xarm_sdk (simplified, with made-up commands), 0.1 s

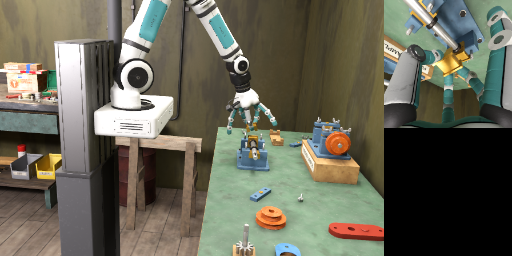R 476 241 156, 29 17 -94, 3 98 19, 32, tips 0 -25 147, 89 -29 145, 14 19 145, -13 20 146, -90 -29 145. Base. Camera 383 -1161 528, -10 96 -28, 99 11 4
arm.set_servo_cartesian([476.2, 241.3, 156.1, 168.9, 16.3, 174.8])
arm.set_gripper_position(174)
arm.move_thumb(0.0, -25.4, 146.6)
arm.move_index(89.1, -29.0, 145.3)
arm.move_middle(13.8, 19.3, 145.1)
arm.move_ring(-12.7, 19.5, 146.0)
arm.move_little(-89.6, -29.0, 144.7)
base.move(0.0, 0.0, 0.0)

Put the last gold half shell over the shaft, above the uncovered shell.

arm.set_servo_cartesian([488.1, 191.8, 137.8, 176.8, 8.0, 178.3])
arm.set_gripper_position(95)
arm.move_thumb(0.0, -5.8, 136.4)
arm.move_index(88.8, -28.9, 145.5)
arm.move_middle(11.9, 5.8, 139.2)
arm.move_ring(-11.7, 2.5, 139.0)
arm.move_little(-90.1, -29.2, 144.5)
base.move(-0.1, 0.2, 0.0)
